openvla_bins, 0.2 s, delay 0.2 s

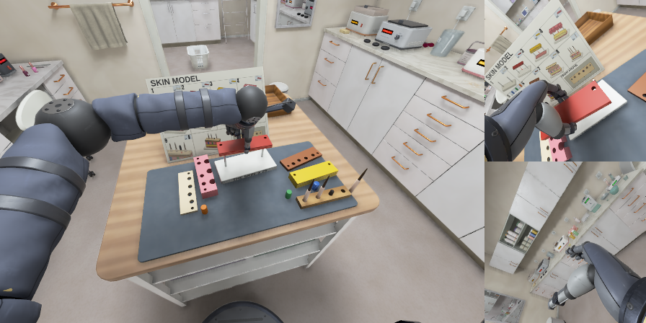R 457 -171 210, 15 -72 68, 98 18 -2, 96, tips 15 -12 123, 21 106 124, 4 106 125, -13 107 122, -28 104 102. L 5 -60 604, 0 69 72, 25 70 -67, 48, tips 15 -15 124, 24 -77 125, 7 -78 125, -10 -43 56, -22 -42 51. Base. Head -3 47. Camera 558, 0 -69 -73

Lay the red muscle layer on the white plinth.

128 128 128 128 128 128 255 128 128 128 128 128 128 128 128 128 128 128 128 128 128 128 129 131 135 128 127 127 89 128 128 128 128 128 128 128 128 128 128 128 128 128 128 128 128 128 128 128 128
